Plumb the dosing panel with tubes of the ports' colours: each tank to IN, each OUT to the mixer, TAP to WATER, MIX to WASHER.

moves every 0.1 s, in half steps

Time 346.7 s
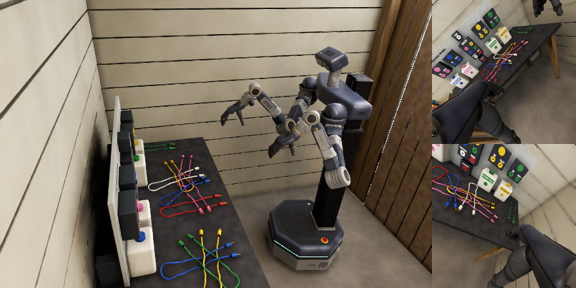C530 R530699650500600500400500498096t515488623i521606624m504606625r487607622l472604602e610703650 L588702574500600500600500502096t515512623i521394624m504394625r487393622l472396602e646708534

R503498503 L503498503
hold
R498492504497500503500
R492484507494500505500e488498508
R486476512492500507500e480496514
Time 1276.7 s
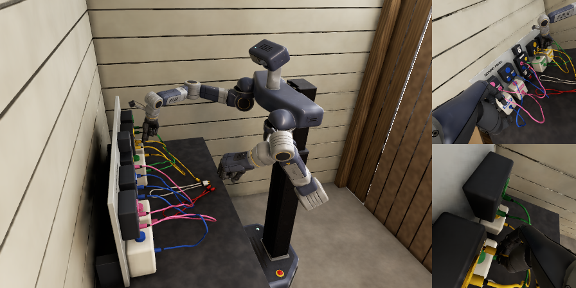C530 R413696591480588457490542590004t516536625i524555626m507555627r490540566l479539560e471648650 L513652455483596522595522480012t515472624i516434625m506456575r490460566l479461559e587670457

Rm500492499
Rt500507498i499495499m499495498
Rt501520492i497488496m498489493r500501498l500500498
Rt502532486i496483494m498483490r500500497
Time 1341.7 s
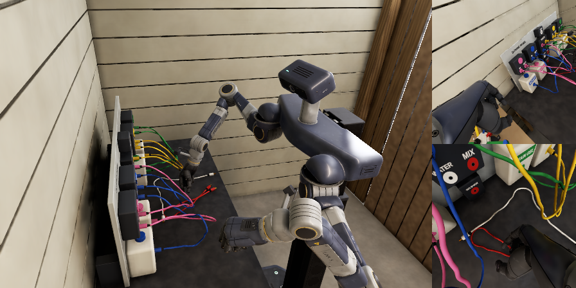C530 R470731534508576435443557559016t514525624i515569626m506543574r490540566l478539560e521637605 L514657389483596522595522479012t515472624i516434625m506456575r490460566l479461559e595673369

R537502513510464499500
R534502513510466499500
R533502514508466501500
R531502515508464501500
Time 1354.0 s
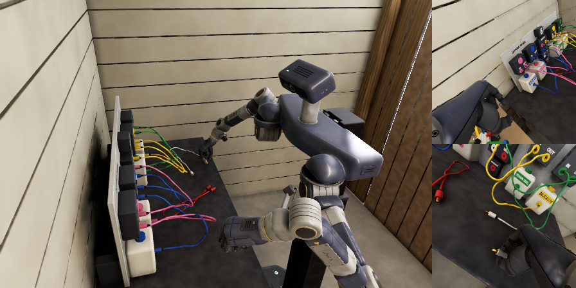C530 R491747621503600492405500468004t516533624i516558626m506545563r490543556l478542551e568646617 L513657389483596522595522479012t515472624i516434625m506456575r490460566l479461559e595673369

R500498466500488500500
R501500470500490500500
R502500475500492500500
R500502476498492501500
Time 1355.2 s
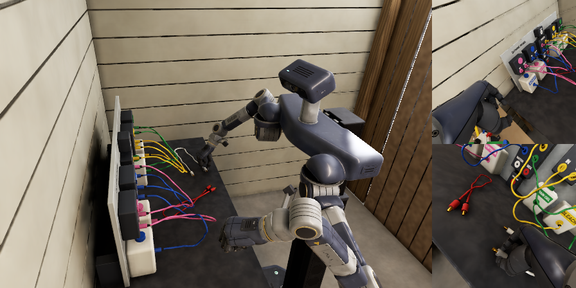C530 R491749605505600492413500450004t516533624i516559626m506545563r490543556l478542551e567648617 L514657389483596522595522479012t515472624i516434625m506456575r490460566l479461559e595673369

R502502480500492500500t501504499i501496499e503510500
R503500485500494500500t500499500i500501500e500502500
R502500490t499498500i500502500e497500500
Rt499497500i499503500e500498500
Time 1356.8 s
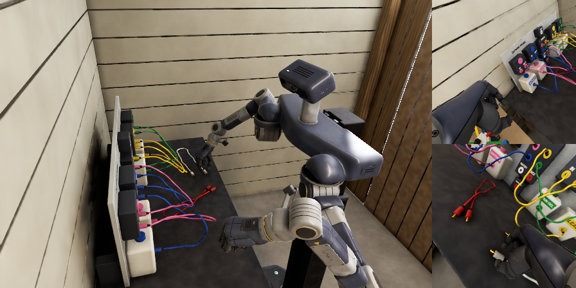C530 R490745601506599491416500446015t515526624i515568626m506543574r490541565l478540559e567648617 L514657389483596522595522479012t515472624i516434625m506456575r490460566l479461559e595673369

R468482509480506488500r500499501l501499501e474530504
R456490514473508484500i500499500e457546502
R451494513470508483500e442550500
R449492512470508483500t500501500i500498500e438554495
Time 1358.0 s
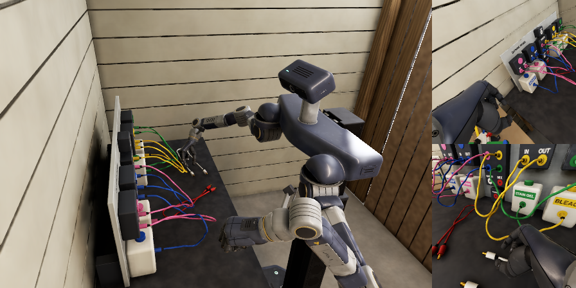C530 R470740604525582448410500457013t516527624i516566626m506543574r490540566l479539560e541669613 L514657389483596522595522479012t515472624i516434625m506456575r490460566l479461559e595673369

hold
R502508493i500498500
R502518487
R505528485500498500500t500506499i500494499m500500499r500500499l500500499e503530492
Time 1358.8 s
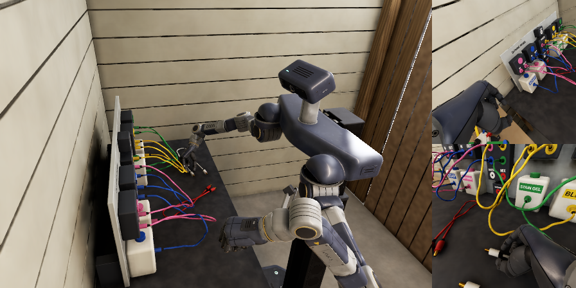C530 R470749601526582448410500455011t515529624i515565626m507543575r490540567l479539560e542677611 L514657389483596522595522479012t515472624i516434625m506456575r490460566l479461559e595673369

R502508496r500500499e500512494
R502504499
hold
hold
Rt499504500i500495500
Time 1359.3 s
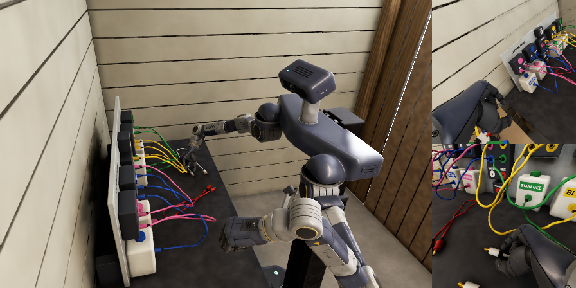C530 R470750600526582449410500455011t515528624i515565626m507543575r490540566l479540560e542679610 L514657389483596522595522479012t515472624i516434625m506456575r490460566l479461559e595673369

Rt499505500
Ri500494500
Rt499506500i501494500
Rt499505500i501494500
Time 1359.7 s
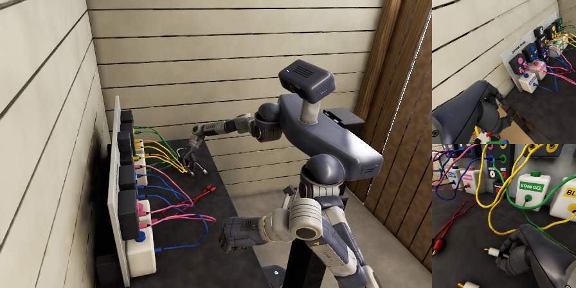C530 R470750600526582449410500455005t516532625i516560626m507543575r490540566l479540560e542679610 L514657389483596522595522479012t515472624i516434625m506456575r490460566l479461559e595673369

Rt499505500i501493500
Rt499506499i501493499
Rt499507499i500498499
Rt499507498i501493498m500500499
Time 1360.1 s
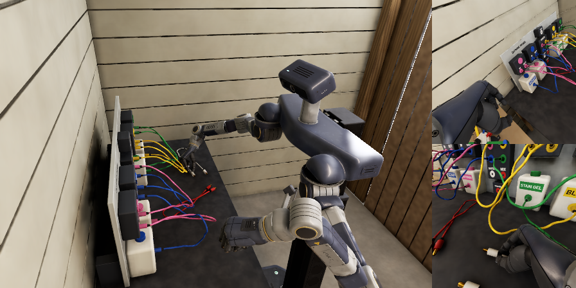C530 R470750600526582449410500455000t516534625i516555626m507543575r490540566l479540560e542679610 L514657389483596522595522479012t515472624i516434625m506456575r490460566l479461559e595673369

Rt499514495i502486495m500500497r500501498l500500498
Rt501520493i504479492r500500497
Rt501521492i504478491m500500497r500500497l501500497
Rm500500497r500500497
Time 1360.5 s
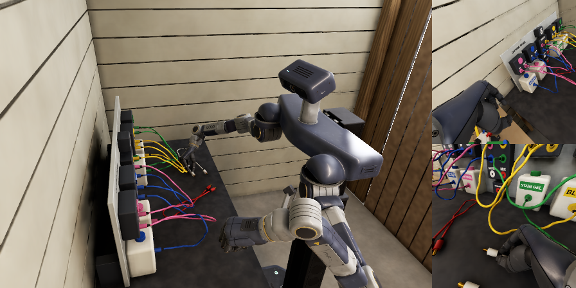C530 R470750600526582449410500455000t517535625i516553626m507543571r490540563l479540557e542679610 L514657389483596522595522479012t515472624i516434625m506456575r490460566l479461559e595673369

R504496499m500500497r500500497l501501498
R506488498t500522492m500500497r500500497l501500498
R509472495501502502500t500519493i503482493m500500497r500500497l500500498
R515462493501506502500t499513496i502488496m500500497l500500498
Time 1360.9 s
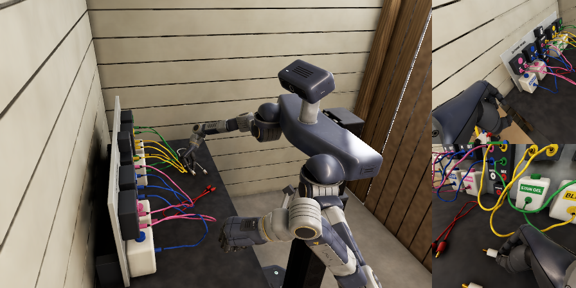C530 R471746600525582449410500456000t517535625i517552626m507543567r490540560l479540555e545677612 L513657389483596522595522479012t515472624i516434625m506456575r490460566l479461559e595673369

R518464490498508501500t499512496i501489496m500500497r500501497l500500498
R515472490498506501500m500500497l500501498
R509484495l500501498
R504494499t500515496i502489496m500501498r500501499
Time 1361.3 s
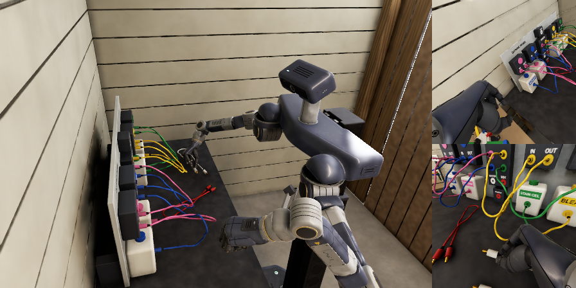C530 R474741598523582448409500460000t516533625i517551625m507543564r490541557l478541552e553675614 L514657389483596522595522479012t515472624i516434625m506456575r490460566l479461559e595673369

hold
hold
R508498493502504496500m500501500r499501499l500501499
R514496485505508490500
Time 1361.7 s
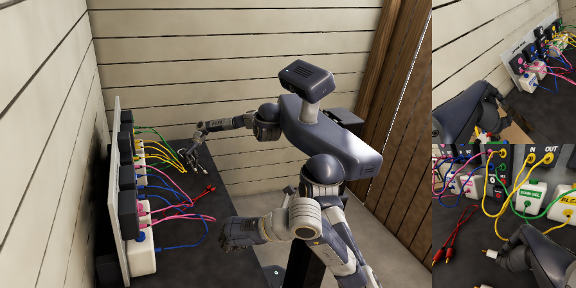C530 R475741597524582448408502461000t516533626i517550625m507545563r490542556l478542551e553674614 L513657389483596522595522479012t515472624i516434625m506456575r490460566l479461559e595673369

R522492473508514485500t500515496i501491497r500501500e529466512
R528490462512518480500m500500501l501499501
R533490456513522475500r500500501
R534490450513524475500t500514497m500499502
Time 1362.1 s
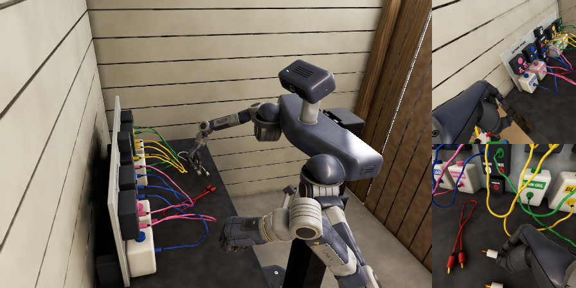C530 R481739589530582451405520476000t515534626i517551626m507545564r490542557l479541552e560665616 L514657389483596522595522479012t515472624i516434625m506456575r490460566l479461559e595673369

R530490448512524477500t500515496i502489496e509434508
R525492447510524475500t500516496i502488496m500500499e487426506
R518494445509526474500t501514496i502489496r500501499e473430502
R514494443509526474500t501512497i502490497m500500499r500501500e455432497
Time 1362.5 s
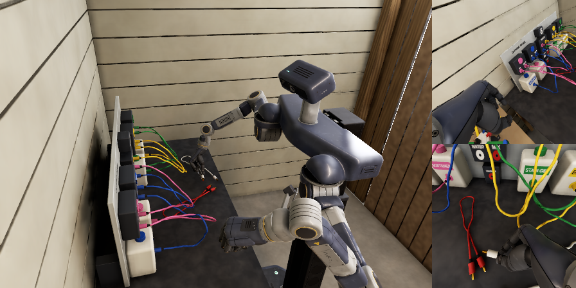C530 R486738577536580452408539496000t515535626i517552626m507545564r490543557l479541552e559650618 L514657389483596522595522479012t515472624i516434625m506456575r490460566l479461559e595673369

R513494441509528477500m500500501r500500501
R512496440507528478500t500513496i501490497m500500502l500500501
R509498440506530476500
R505498441505530478500
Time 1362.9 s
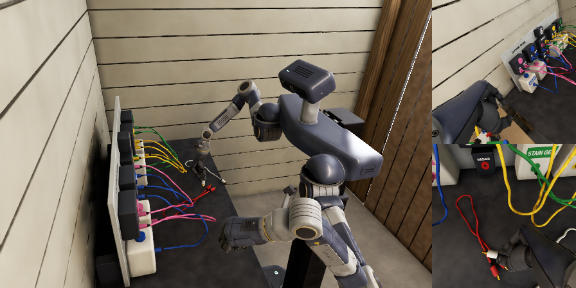C530 R488737563539576448418554518000t515535626i516552626m507545565r490542558l478541553e546636615 L514657389483596522595522479012t515472624i516434625m506456575r490460566l479461559e595673369

R502498441503532479500e435460474
R497498442503532482500e444482477
R490500443503534482500e450500482
R482500445503536485500e452512483
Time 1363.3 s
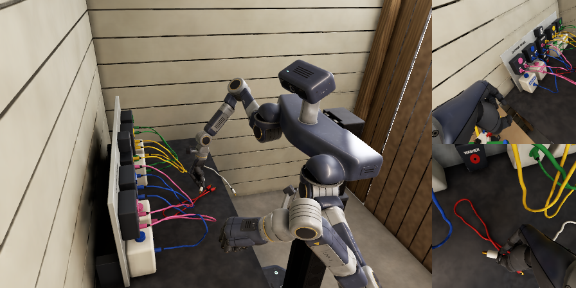C530 R486737552537572442431563535000t515535626i516552626m507545565r490542558l478541553e533632609 L513657389483596522595522479012t515472624i516434625m506456575r490460566l479461559e595673369

R470500447502536487500e453522485
R460500450501536489500e448520479
R455502457501538492500e448508473
R453500464500538497500
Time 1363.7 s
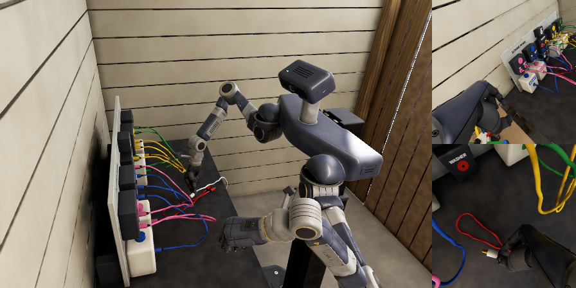C530 R476738540524570433451568554000t515535626i516552626m507545565r490542558l478541553e522635605 L513657389483596522595522479012t515472624i516434625m506456575r490460566l479461559e595673369

R451498471500538500500e463510479
R451496476501538502500e469512482
R449494480501538504500
R449492483501538507500e471508478
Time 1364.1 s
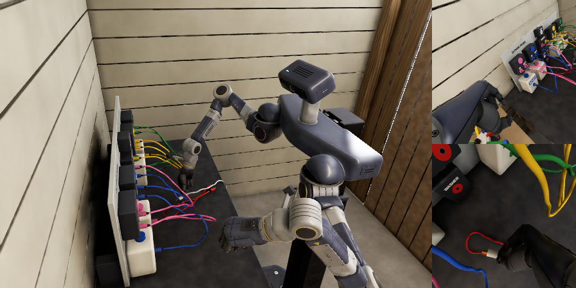C530 R464737534503571430466567566000t515535626i516552626m507545565r490542558l478541553e514636600 L514657389483596522595522479012t515472624i516434625m506456575r490460566l479461559e595673369

R446492486502538509500e476516484
R446490489501536510500e475512480
R444486493499534511500e476502478
R445482497498532513500e479498479
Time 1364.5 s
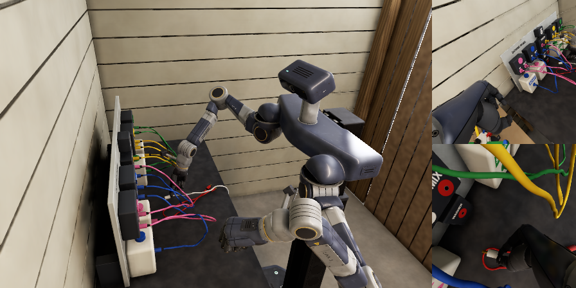C530 R451734532479571432480565574000t515535626i516552626m507545565r490542558l478541553e509638596 L514657389483596522595522479012t515472624i516434625m506456575r490460566l479461559e595673369

R448480497496528511500e483500483
R451476498497524508500e484500485
R453474501497518508500e487496485
R457472500495514507500
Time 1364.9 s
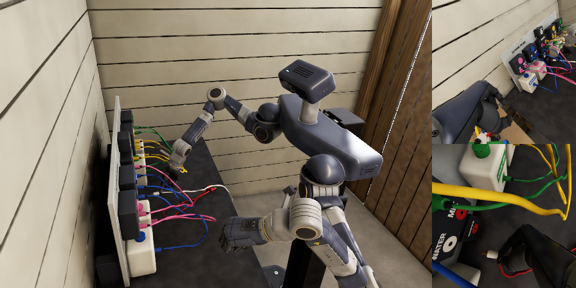C530 R439729532464567435488566575000t514535626i516552626m507545565r490542558l478541553e506637593 L514657389483596522595522479012t515472624i516434625m506456575r490460566l479461559e595673369

R466470500495512504500
R473470499494510502500
R477472501494506502500
R479474503496504501500
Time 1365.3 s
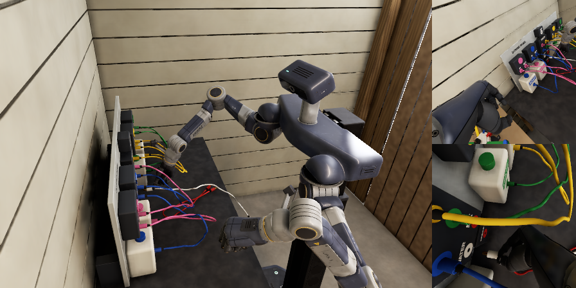C530 R433724531459564435492568573000t514535626i516552626m507545565r490542558l478541553e506636592 L514657389483596522595522479012t515472624i516434625m506456575r490460566l479461559e595673369

R484480503496504501500
R492486499
hold
R500498500e498510501
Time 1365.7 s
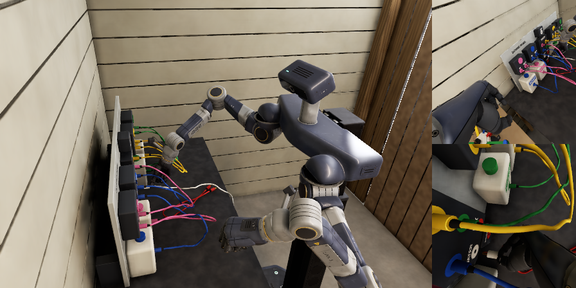C530 R430721531457563435492569572000t514535626i516552626m507545565r490542558l478541553e506636592 L514657389483596522595522479012t515472624i516434625m506456575r490460566l479461559e595673369

hold
hold
hold
R501498502
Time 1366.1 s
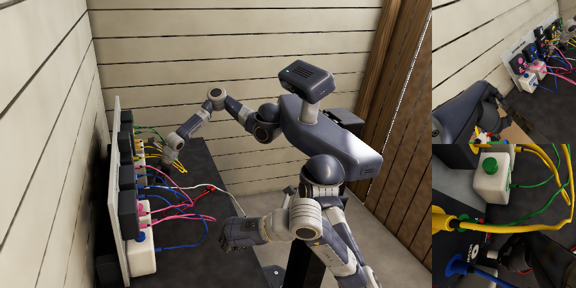C530 R430721531457563435493569572000t514535626i516552626m507545565r490542558l478541553e506637592 L514657389483596522595522479012t515472624i516434625m506456575r490460566l479461559e595673369

hold
hold
hold
hold
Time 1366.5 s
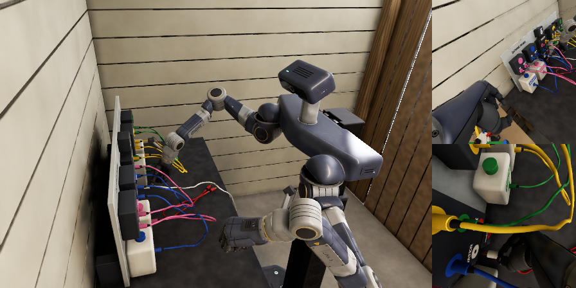C530 R430721532457563435493569572000t514535626i516552626m507545565r490542558l478541553e506637592 L514657389483596522595522479012t515472624i516434625m506456575r490460566l479461559e595673369

hold
hold
hold
hold
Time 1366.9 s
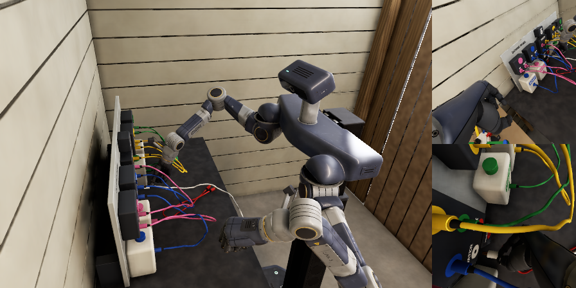C530 R430721532457563435492569572000t514535626i516552626m507545565r490542558l478541553e506637592 L514657389483596522595522479012t515472624i516434625m506456575r490460566l479461559e595673369

hold
hold
hold
hold
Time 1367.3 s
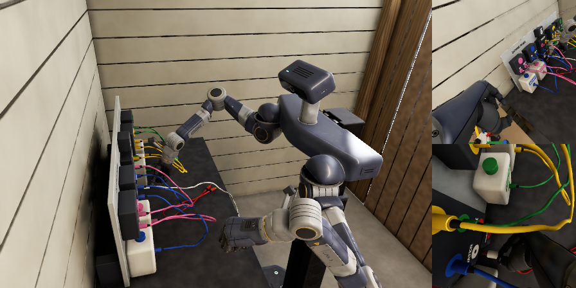C530 R430721532457563435492569572000t514535626i516552626m507545565r490542558l478541553e506637592 L514657389483596522595522479012t515472624i516434625m506456575r490460566l479461559e595673369

hold
hold
hold
hold
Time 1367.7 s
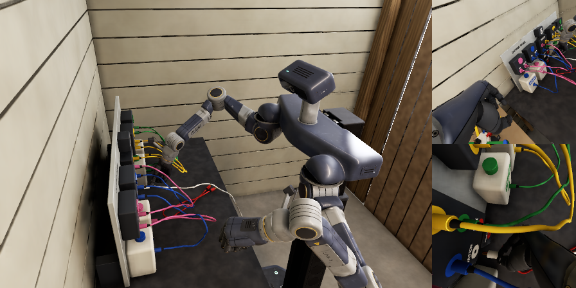C530 R430721532457563435492569572000t514535626i516552626m507545565r490542558l478541553e506637592 L514657389483596522595522479012t515472624i516434625m506456575r490460566l479461559e595673369

hold
hold
hold
hold
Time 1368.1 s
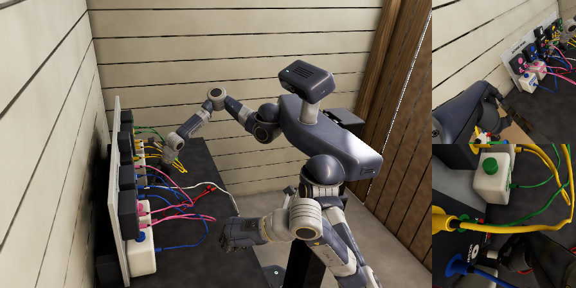C530 R430721532457563435492569572000t514535626i516552626m507545565r490542558l478541553e506637592 L514657389483596522595522479012t515472624i516434625m506456575r490460566l479461559e595673369

hold
hold
hold
hold
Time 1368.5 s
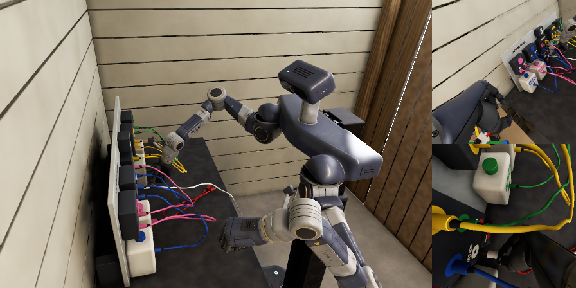C530 R430721532457563435492569572000t514535626i516552626m507545565r490542558l478541553e506637592 L514657389483596522595522479012t515472624i516434625m506456575r490460566l479461559e595673369

hold
hold
hold
hold
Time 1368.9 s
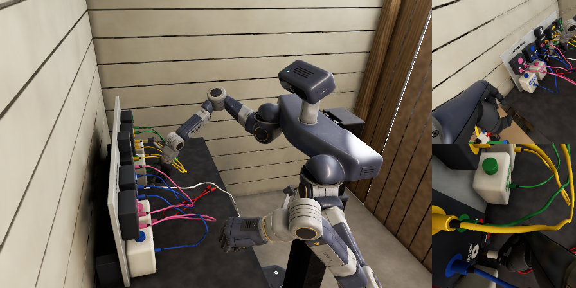C530 R430721532457563435492569572000t514535626i516552626m507545565r490542558l478541553e506637592 L514657389483596522595522479012t515472624i516434625m506456575r490460566l479461559e595673369

hold
hold
hold
hold
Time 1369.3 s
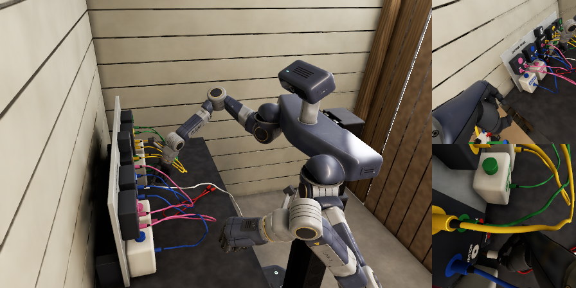C530 R430721532457563435492569572000t514535626i516552626m507545565r490542558l478541553e506637592 L514657389483596522595522479012t515472624i516434625m506456575r490460566l479461559e595673369

hold
hold
hold
hold
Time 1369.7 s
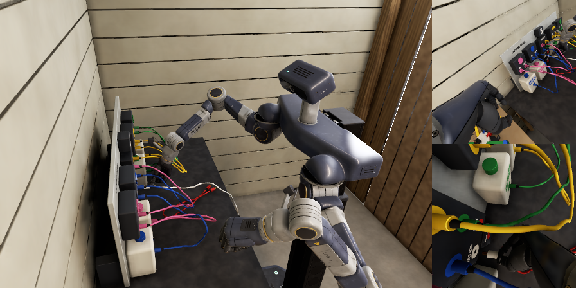C530 R430721532457563435492569572000t514535626i516552626m507545565r490542558l478541553e506637592 L514657389483596522595522479012t515472624i516434625m506456575r490460566l479461559e595673369

hold
hold
hold
hold
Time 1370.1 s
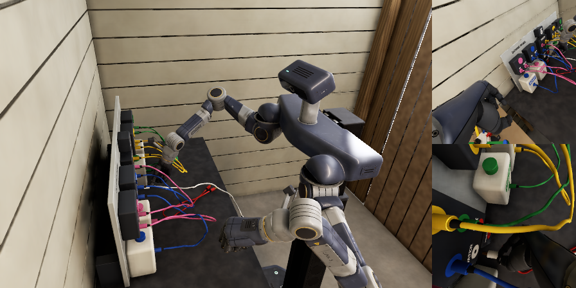C530 R430721532457563435492569572000t514535626i516552626m507545565r490542558l478541553e506637592 L514657389483596522595522479012t515472624i516434625m506456575r490460566l479461559e595673369

hold
hold
hold
hold
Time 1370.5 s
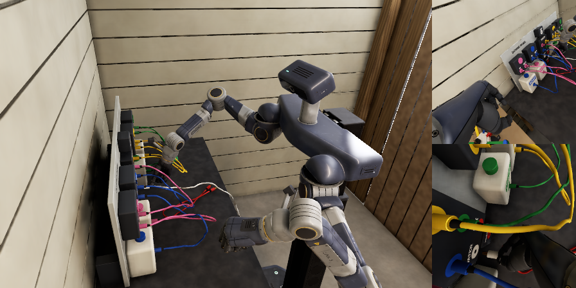C530 R430721532457563435492569572000t514535626i516552626m507545565r490542558l478541553e506637592 L514657389483596522595522479012t515472624i516434625m506456575r490460566l479461559e595673369

hold
hold
hold
hold
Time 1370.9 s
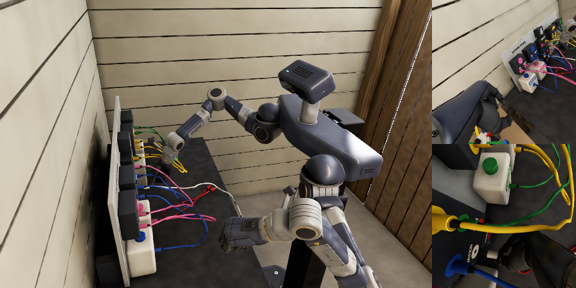C530 R430721532457563435492569572000t514535626i516552626m507545565r490542558l478541553e506637592 L514657389483596522595522479012t515472624i516434625m506456575r490460566l479461559e595673369

hold
hold
hold
hold
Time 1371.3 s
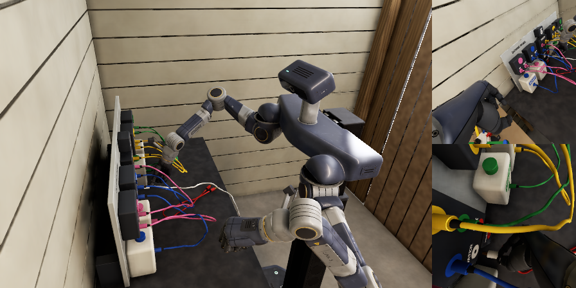C530 R430721532457563435492569572000t514535626i516552626m507545565r490542558l478541553e506637592 L514657389483596522595522479012t515472624i516434625m506456575r490460566l479461559e595673369

hold
hold
hold
hold
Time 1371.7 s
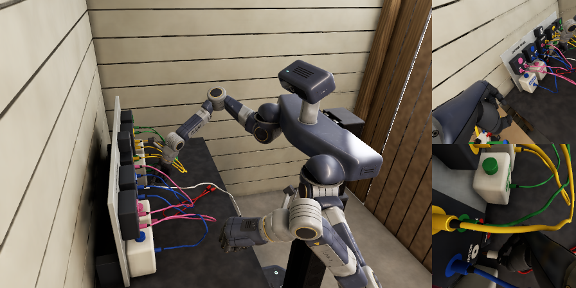C530 R430721532457563435492569572000t514535626i516552626m507545565r490542558l478541553e506637592 L514657389483596522595522479012t515472624i516434625m506456575r490460566l479461559e595673369

hold
hold
hold
hold
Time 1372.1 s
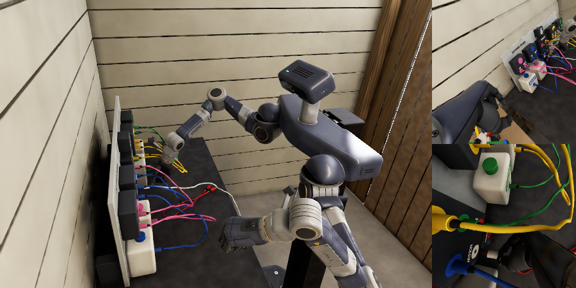C530 R430721532457563435492569572000t514535626i516552626m507545565r490542558l478541553e506637592 L514657389483596522595522479012t515472624i516434625m506456575r490460566l479461559e595673369

hold
hold
hold
hold
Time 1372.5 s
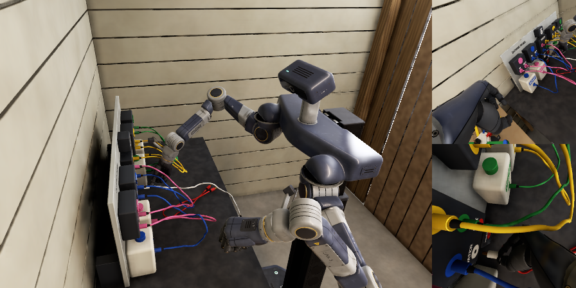C530 R430721532457563435492569572000t514535626i516552626m507545565r490542558l478541553e506637592 L514657389483596522595522479012t515472624i516434625m506456575r490460566l479461559e595673369

hold
hold
hold
hold
